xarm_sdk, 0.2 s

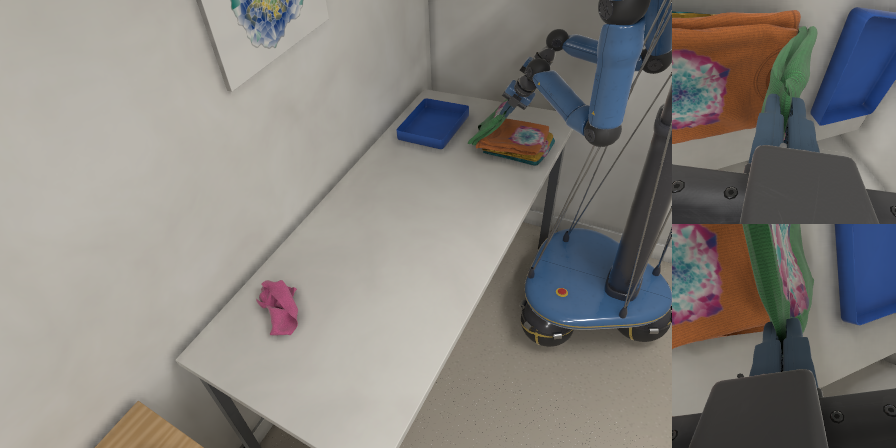R 416 -137 1008, 46 23 -86, 88 0 47, 6. L 416 12 1007, 47 -13 -87, 88 0 47, 7. Base. Camera -90 1655 2086, 49 -55 -68, -83 -53 -16
right.set_servo_cartesian([415.6, -137.0, 1007.6, 151.2, -11.9, 96.5])
right.set_gripper_position(56)
left.set_servo_cartesian([416.1, 12.3, 1007.0, 151.6, 6.6, 86.7])
left.set_gripper_position(67)
base.move(0.0, 0.0, 0.0)

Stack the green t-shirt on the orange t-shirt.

right.set_servo_cartesian([394.5, -137.0, 993.0, 150.5, -11.6, 96.6])
right.set_gripper_position(39)
left.set_servo_cartesian([394.6, 12.1, 992.6, 151.0, 6.7, 86.6])
left.set_gripper_position(1)
base.move(0.0, -0.1, 0.0)
